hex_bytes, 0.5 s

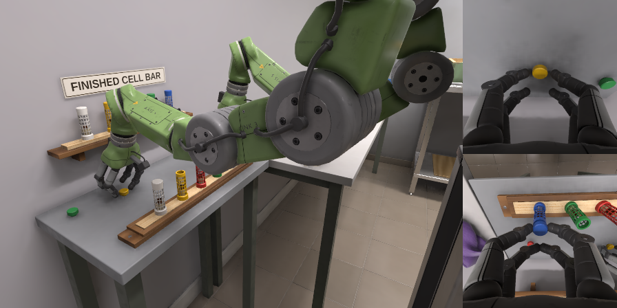R -17 277 802, -20 97 13, -55 0 -84, 20, tips 18 -17 146, 18 19 146, -18 6 142, -18 -6 142. L -314 366 667, -29 94 19, -54 0 -84, 33, tips 18 24 147, 18 -24 147, -18 -25 147, -18 24 147. Base. Camera 1191, 0 38 92, 100 1 0

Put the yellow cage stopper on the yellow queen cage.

80380A830800800800C497FE7A880680084C80780083480C8007C780C8047FB80E800800800F5F80072E7BA8009167A180091679F8006EE79F800800800
